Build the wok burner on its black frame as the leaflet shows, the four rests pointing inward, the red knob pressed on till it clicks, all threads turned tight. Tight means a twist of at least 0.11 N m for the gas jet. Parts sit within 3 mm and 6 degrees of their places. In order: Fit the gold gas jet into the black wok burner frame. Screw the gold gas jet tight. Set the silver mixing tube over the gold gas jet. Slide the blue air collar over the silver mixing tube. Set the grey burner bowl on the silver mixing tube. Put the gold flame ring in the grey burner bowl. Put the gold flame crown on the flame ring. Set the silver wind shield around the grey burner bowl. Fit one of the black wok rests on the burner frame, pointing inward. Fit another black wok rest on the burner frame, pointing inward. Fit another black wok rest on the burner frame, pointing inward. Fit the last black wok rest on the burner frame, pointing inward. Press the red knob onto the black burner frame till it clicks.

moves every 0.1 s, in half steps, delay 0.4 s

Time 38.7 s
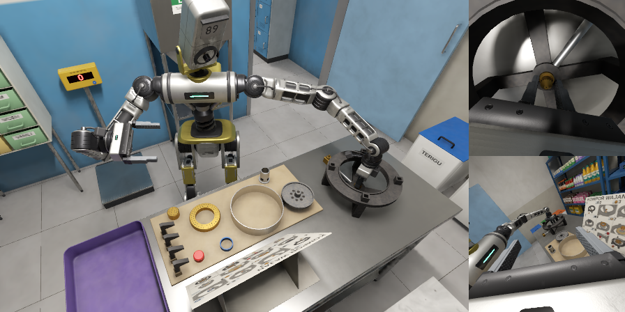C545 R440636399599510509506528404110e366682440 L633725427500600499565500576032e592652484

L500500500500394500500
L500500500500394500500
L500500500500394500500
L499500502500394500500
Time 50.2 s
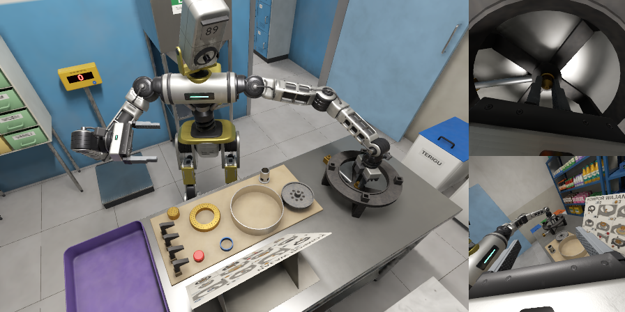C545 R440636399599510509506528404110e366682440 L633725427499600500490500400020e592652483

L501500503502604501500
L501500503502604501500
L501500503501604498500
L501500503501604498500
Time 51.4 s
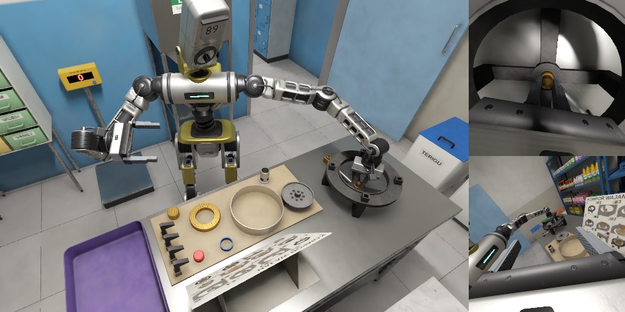C545 R440636399599510509506528404110e366682440 L633725427500600501412500547021e592652483

L500500500500528500500
L500500500
hold
L500500500
hold
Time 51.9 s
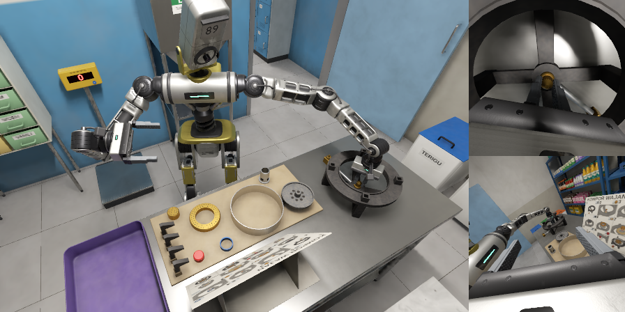C545 R440636399599510509506528404110e366682440 L633725427501600501420500560020e592652483

hold
L500500500500502500514
hold
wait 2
L502492501
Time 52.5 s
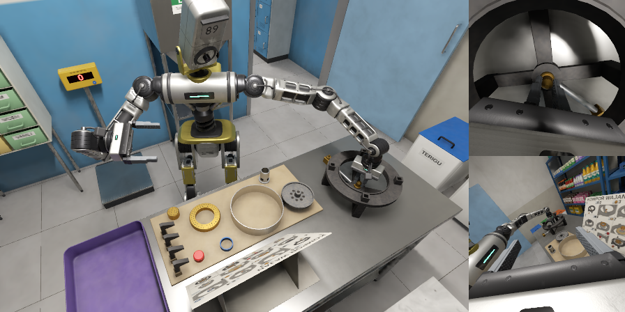C545 R440636399599510509506528404110e366682440 L633725427501600501421500562025e592652483

L502480501
L497458501500496500500
L493434502501490498500
L481418504503486499525
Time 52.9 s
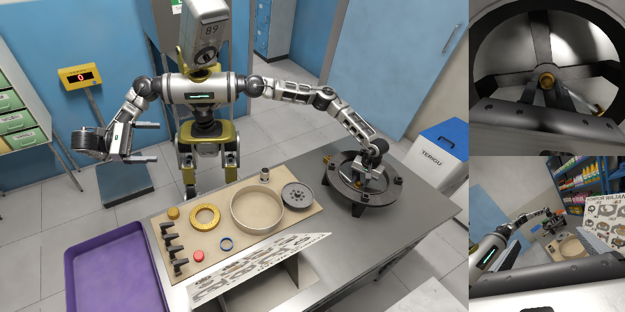C545 R440636399599510509506528404110e366682440 L633725427501600501422500562034e592652483

L466412504503484499500
L446422507503484497500
L425442510504484500500
L410466513504484500500
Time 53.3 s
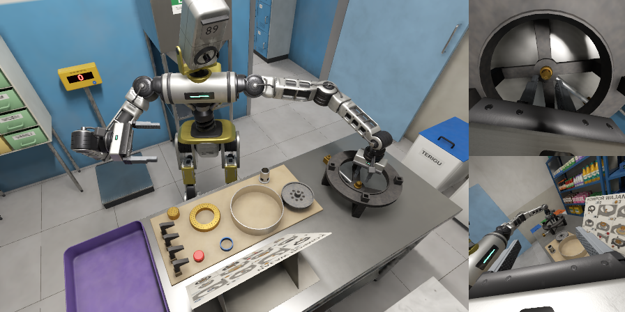C545 R440636399599510509506528404110e366682440 L631711427501600501418500557046e593646487

L403488514503484499500
L400504515504484501500e495476524
L399514513504484501500
L399518513502484501500
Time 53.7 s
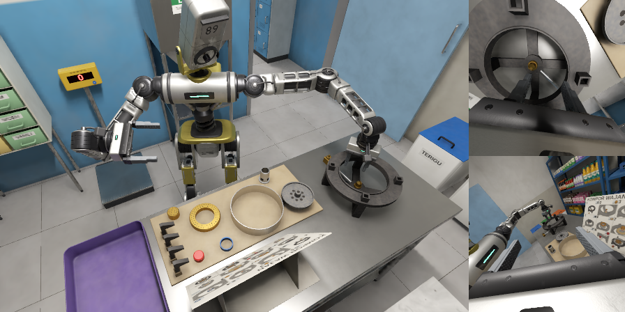C545 R440636399599510509506528404110e366682440 L616698429503600504412501547059e593634495

L398520515504484501500
L399520513504484501500
L401520512504484500500
L401520513504484500500
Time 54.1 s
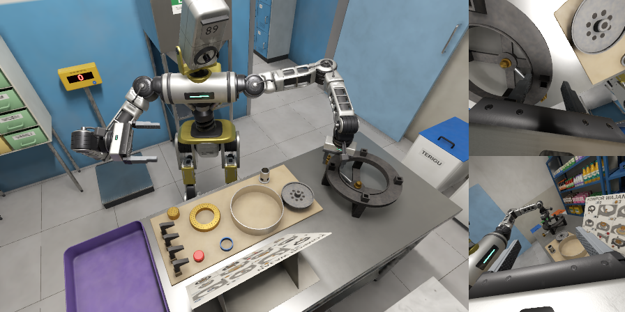C545 R440636399599510509506528404110e366682440 L597699432504600507407501537059e592631499

L401520513504482501500
L401518513502482501500
L401518513502484501500
L401518513504484501500
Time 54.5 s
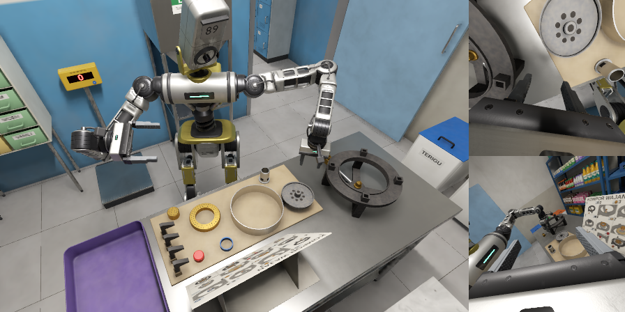C545 R440636399599510509506528404110e366682440 L572704436503599510403501524059e592633497

L403518512504484501500
L417516511504486500500
L435512507503488499500
L453508506502492501500e491534469
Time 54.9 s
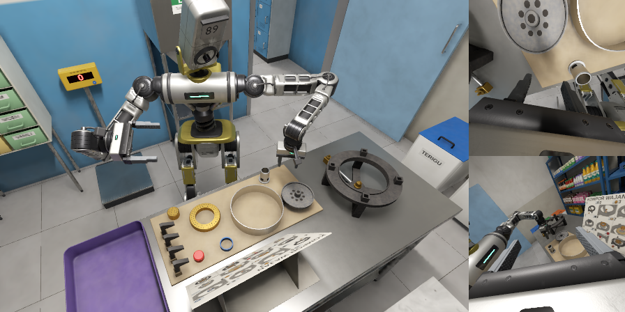C545 R440636399599510509506528404110e366682440 L552707438502599512401500513059e593641491

L470504506502496501500
L482502502
L494502500499498502500
hold
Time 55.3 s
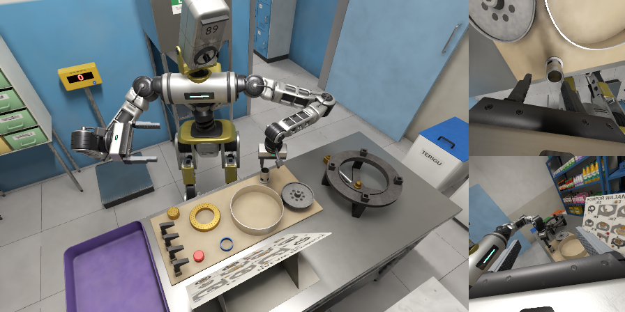C545 R440636399599510509506528404110e366682440 L534711441501599515400501503059e590658478

hold
hold
hold
L500510500
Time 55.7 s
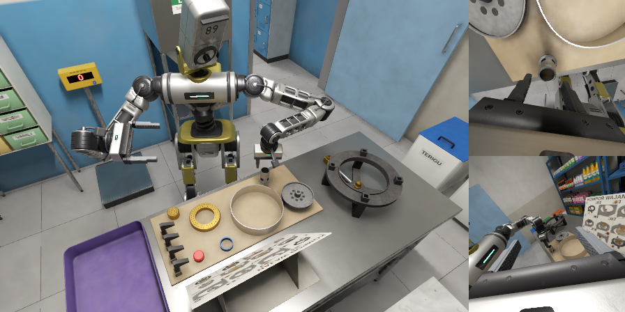C545 R440636399599510509506528404110e366682440 L532711441500599515400500501059e590659476

L499522502
L499538502
L500546500
L500540500
L500528500
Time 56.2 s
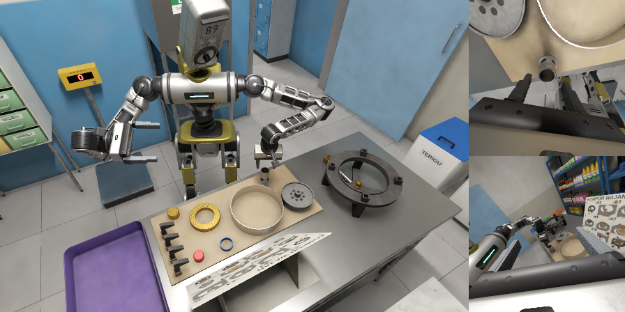C545 R440636399599510509506528404110e366682440 L532713441500599515400500501059e589660477

L500516500
L500506500
L500502500
hold
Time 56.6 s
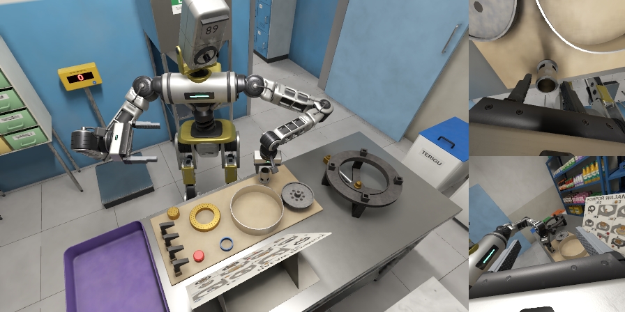C545 R440636399599510509506528404110e366682440 L532722441500599515400500501059e589663477

L500500500500500500460
L500500500500500500460
L500500500500500500460
L500500500500500500490
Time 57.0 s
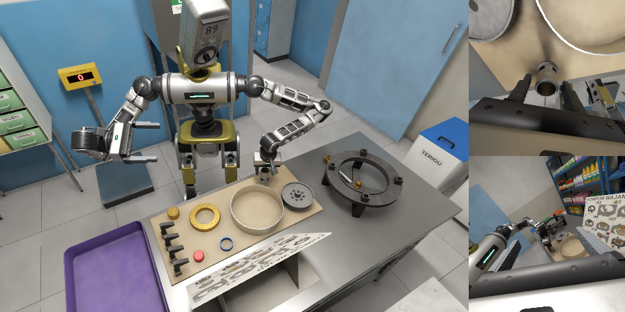C545 R440636399599510509506528404110e366682440 L532723441500599515400500501059e589663477

L500492500500500500490
L500478500500500500490
L505456498
L511428498
L527414497
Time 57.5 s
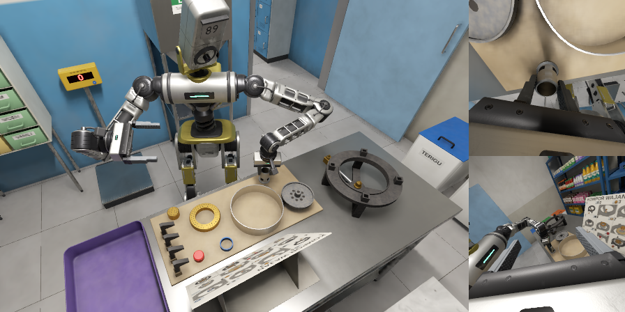C545 R440636399599510509506528404110e366682440 L532723441500599515400500501040e589663477

L545414494
L564424490
L579438489
L590454487
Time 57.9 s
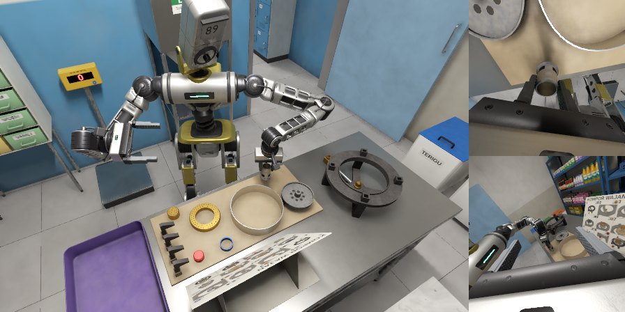C545 R440636399599510509506528404110e366682440 L534711441500599515400500501040e591656479

L597468486501500498500
L602480485
L605486484
L603488484
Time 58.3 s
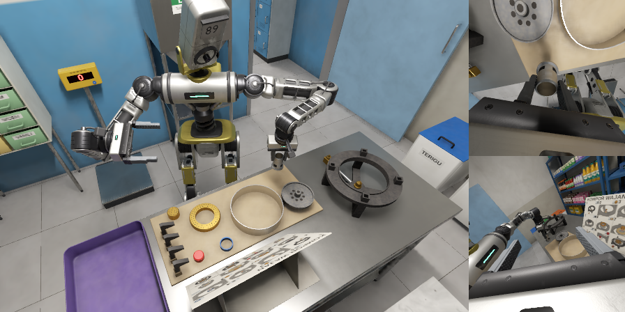C545 R440636399599510509506528404110e366682440 L549695439500599515400499501040e593641490

L602488485
L604488486
L604490486
L603490484
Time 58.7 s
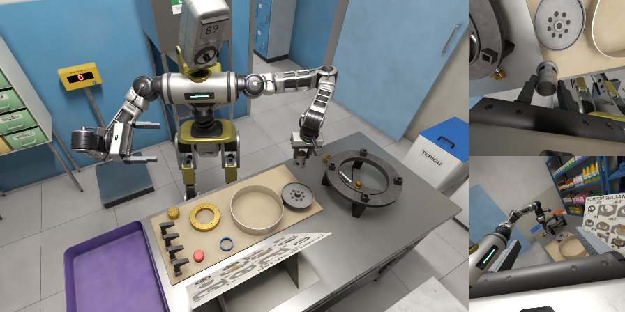C545 R440636399599510509506528404110e366682440 L572691435500599515400500501040e592634496

L603490484
L605492484
L605498484
L602510485
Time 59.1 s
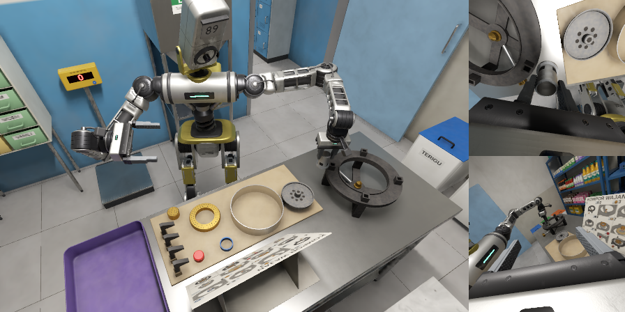C545 R440636399599510509506528404110e366682440 L595688432500599515400499501040e593635495

L597526486
L578548487
L544570491
L521572495
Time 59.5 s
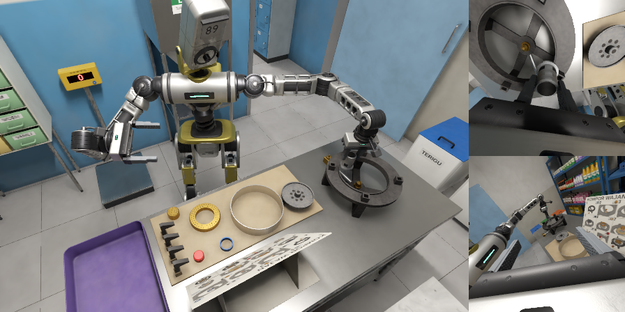C545 R440636399599510509506528404110e366682440 L618687429499599515400499501040e593645486

L507558498
L499538497
L499520497
L498508499
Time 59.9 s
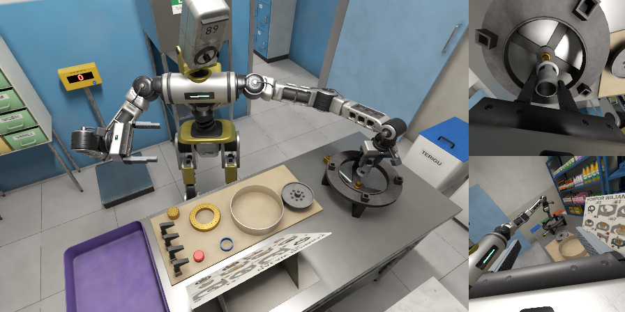C545 R440636399599510509506528404110e366682440 L632700427499599515400499501040e591653477

hold
L500498500
hold
hold
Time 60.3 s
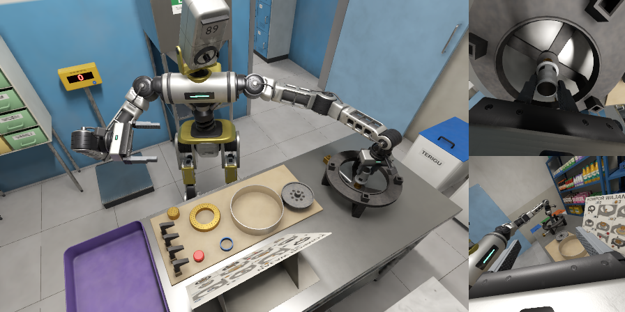C545 R440636399599510509506528404110e366682440 L633707427500599515400500501040e591654477

hold
hold
hold
L499498497
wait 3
L499512502
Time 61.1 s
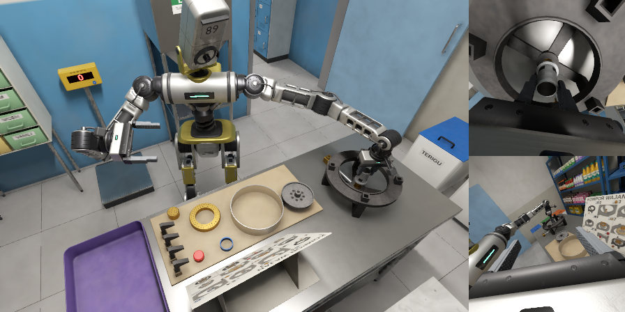C545 R440636399599510509506528404110e366682440 L633707427500599515400500501040e591655477

L499526504
L499534504
L500536500
L500530500
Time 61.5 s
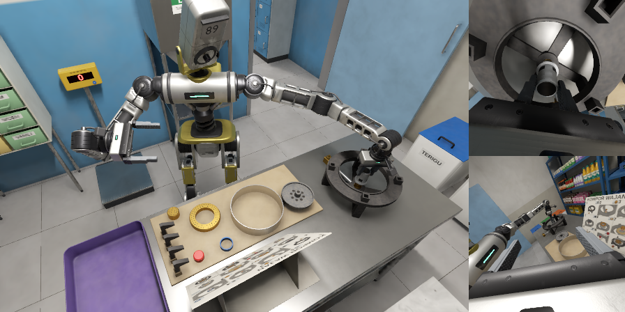C545 R440636399599510509506528404110e366682440 L633708427500599515400500501040e591655477

L500522500
L500512500498500499500
L498508499
hold
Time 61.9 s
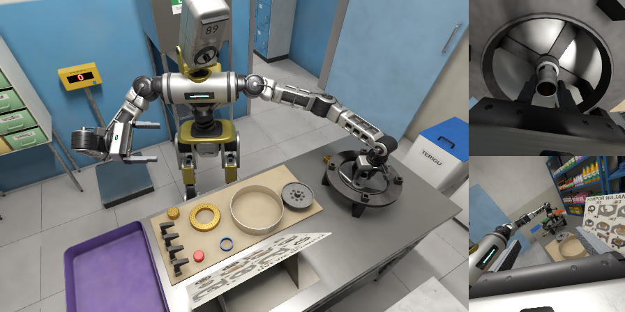C545 R440636399599510509506528404110e366682440 L633716427500599515400500501040e590657477

hold
hold
hold
hold
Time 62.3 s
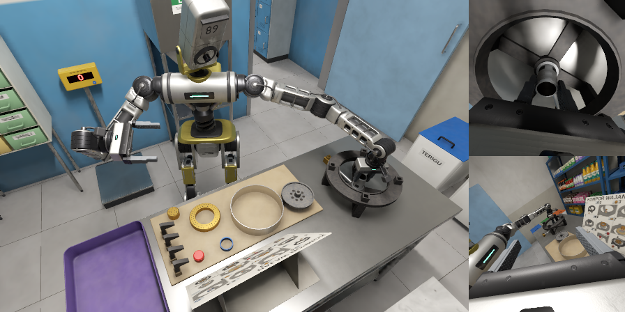C545 R440636399599510509506528404110e366682440 L633718427500599515400500501040e590658477

L499502497500500500513
L500498500
L500486500
L498468499
L489446496498502499500
L475432488497502501511
L445446475497502501500
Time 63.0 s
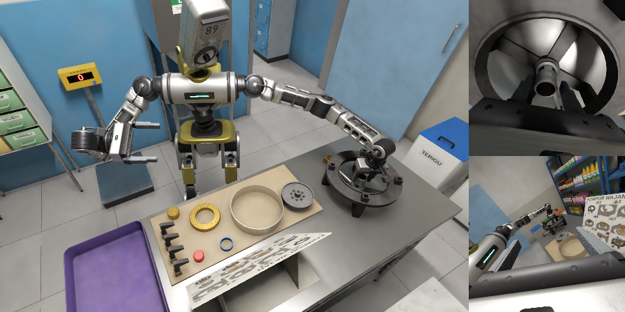C545 R440636399599510509506528404110e366682440 L633718427500599515400500501053e590658477

L418470462496504500500
L407490458496504500500
L403502457495504502500
L403510457495504502500e498506489
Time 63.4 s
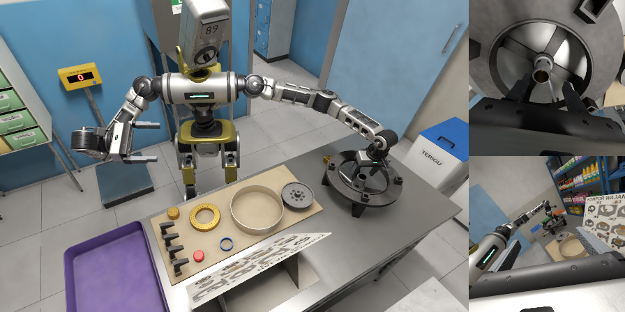C545 R440636399599510509506528404110e366682440 L626704424500599513400500503064e592653480

L404512455493504502500
L404512455
L403512457495504502500
L406512455493504502500
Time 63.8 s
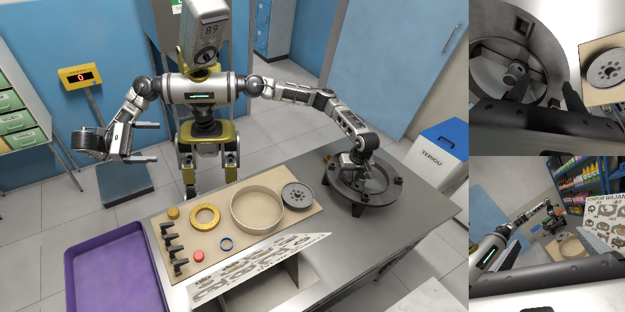C545 R440636399599510509506528404110e366682440 L605704414501600509400500506064e592653480

L405512457494504500500
L405512457496504500500
L404512455495504502500
L404512455495504502500
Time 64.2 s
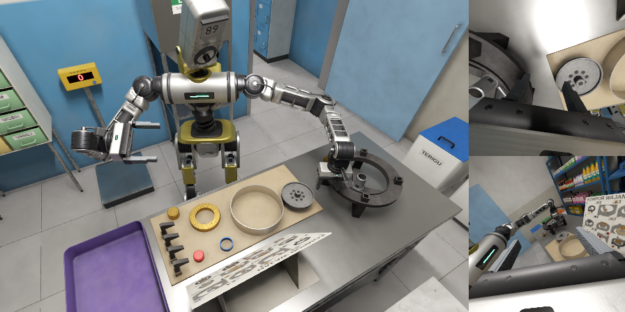C545 R440636399599510509506528404110e366682440 L584706404500600504400500509064e589659474

L406512455495504502500
L405512457494504500500
L405512457494502500500
L406512455495504502500
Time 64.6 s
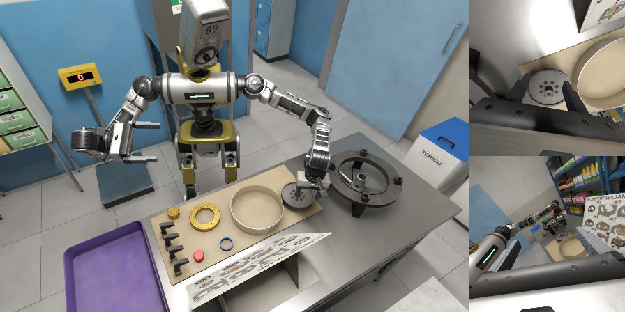C545 R440636399599510509506528404110e366682440 L562709394500600501401500512064e583667462

L406512455495504502500
L405512457493504502500
L403512457493504502500
L404512455496504500500
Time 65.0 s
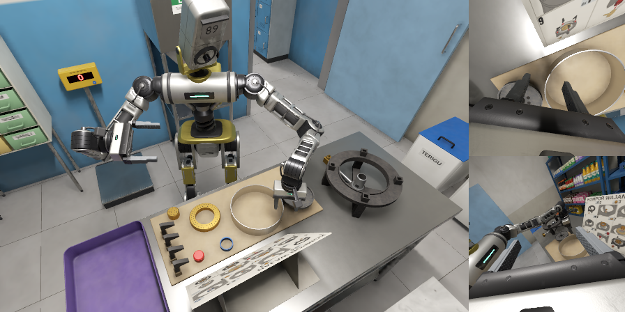C545 R440636399599510509506528404110e366682440 L541712385500600497401500515064e573673450

L406510455496504500500
L405510457493504502500
L405512457493504502500
L411512459495504502500e423502466
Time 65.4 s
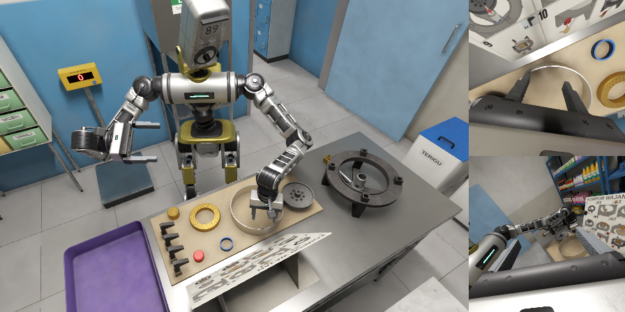C545 R440636399599510509506528404110e366682440 L520714375499600493402500517064e559676438

L420514463495502502500
L444518474496502500500
L468522483496502500500
L486518492
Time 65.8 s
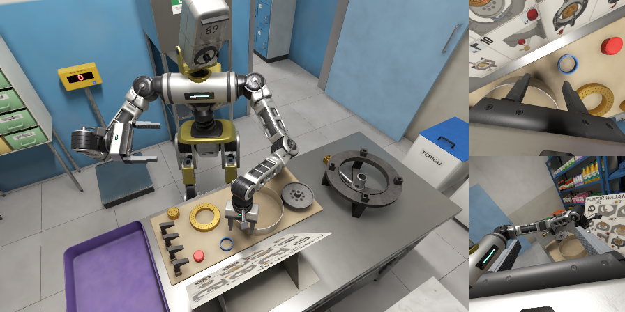C545 R440636399599510509506528404110e366682440 L499717365498599489402500520064e542676429

L496512499
hold
hold
hold
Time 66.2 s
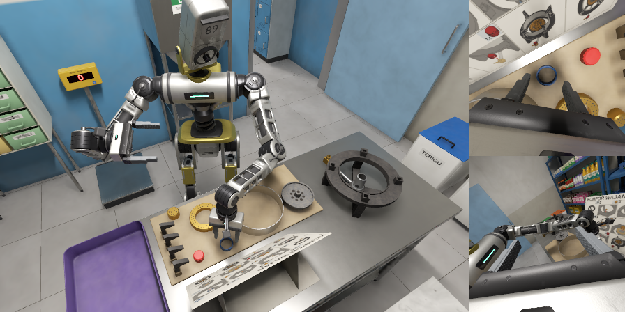C545 R440636399599510509506528404110e366682440 L490721361497599487402500521064e534676427

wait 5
L499500502
hold
hold
hold
L502510501
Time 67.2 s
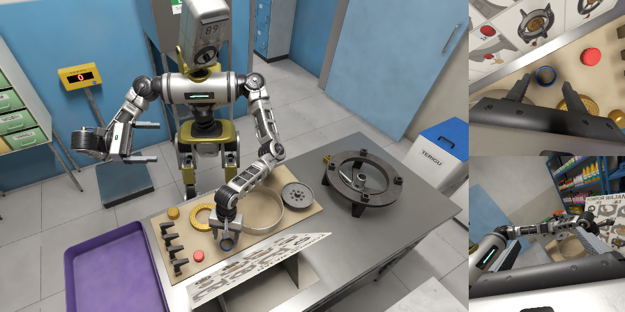C545 R440636399599510509506528404110e366682440 L490722361497599487402500521064e534676427

L502520501
L502534501
L499542502
L499536502
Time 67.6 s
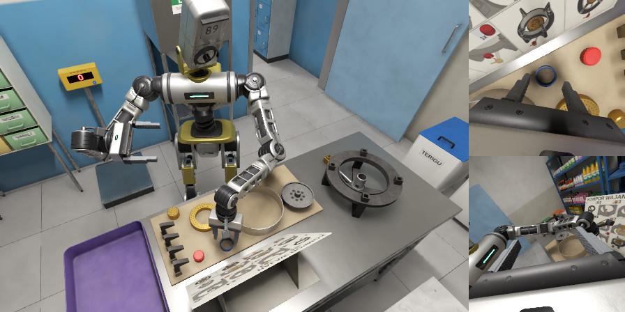C545 R440636399599510509506528404110e366682440 L490722362497599486402500521064e534676427

L500524500
L500514500
L500506500
hold
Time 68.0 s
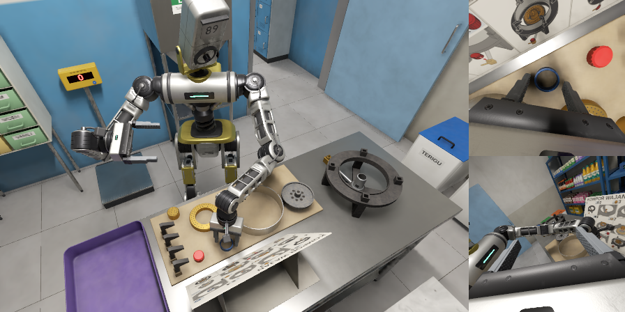C545 R440636399599510509506528404110e366682440 L490730362497599487402500521064e534679428

L500500500500500500460
L500500500500500500460
L500500500500500500460
L500500500500500500490
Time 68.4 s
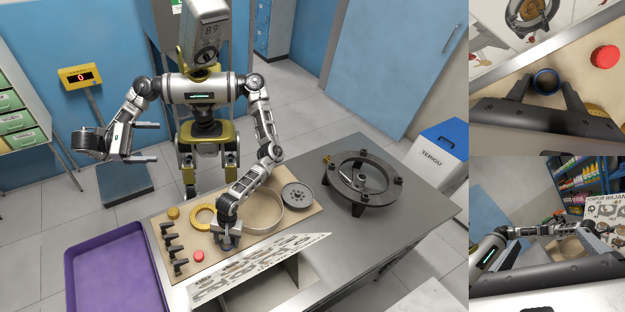C545 R440636399599510509506528404110e366682440 L490732362497599487402500521064e533680429

L500498500500500500490
L500486500500498500490
L504470500500496500500
L519448507500490500500
L539434517500482500500
L562438528500478500500
